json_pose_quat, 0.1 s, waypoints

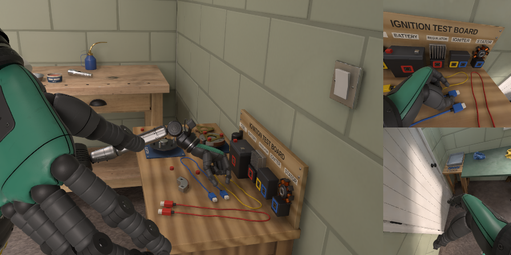R 440 -319 444, 71 34 -62, 20 -94 -29, 96, tips 15 -12 123, 21 106 124, 4 106 125, -13 107 122, -28 104 102. L 613 399 43, 22 -64 -73, -94 -33 0, 14, tips 15 -26 125, 16 -67 126, 6 -43 74, -10 -40 66, -21 -39 60. Base. Camera 468 -577 598, 5 93 -36, 100 -4 3
{"right": {"position": [0.440, -0.319, 0.444], "rotation": [0.177, -0.900, -0.031, -0.398], "gripper": 0.096, "thumb": [0.015, -0.012, 0.123], "index": [0.021, 0.106, 0.124], "middle": [0.004, 0.106, 0.125], "ring": [-0.013, 0.107, 0.122], "little": [-0.028, 0.104, 0.102]}, "left": {"position": [0.613, 0.399, 0.043], "rotation": [0.213, 0.760, -0.537, 0.297], "gripper": 0.014, "thumb": [0.015, -0.026, 0.125], "index": [0.016, -0.067, 0.126], "middle": [0.006, -0.043, 0.074], "ring": [-0.010, -0.040, 0.066], "little": [-0.021, -0.039, 0.060]}, "base": [0.000, 0.000, 0.000]}

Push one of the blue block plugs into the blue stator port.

{"right": {"rotation": [0.176, -0.899, -0.031, -0.399]}, "left": {"position": [0.617, 0.388, 0.021], "rotation": [0.209, 0.757, -0.543, 0.298], "gripper": 0.015, "index": [0.015, -0.068, 0.126]}}
